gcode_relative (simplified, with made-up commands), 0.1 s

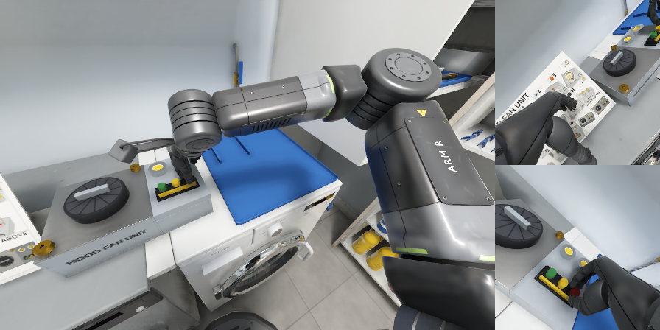R 474 6 128, 0 0 -100, 96 27 0, 14, tips 14 30 125, 24 56 125, 6 62 126, -10 42 59, -21 41 54. L 331 422 204, 0 0 -100, -100 9 0, 96, tips 15 12 123, 21 -106 124, 4 -106 125, -13 -107 122, -28 -104 102. Base. Head -20 35. Camera 141 -28 445, 69 -28 -67, -34 -94 5

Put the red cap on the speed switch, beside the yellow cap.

T1 G91 G1 X0.3 Y0.0 Z-0.2 A0.0 B0.0 C0.0 S18.7
T1 M100 (thumb) -0.1 -1.6 0.1
T1 M100 (middle) 0.0 1.1 0.0
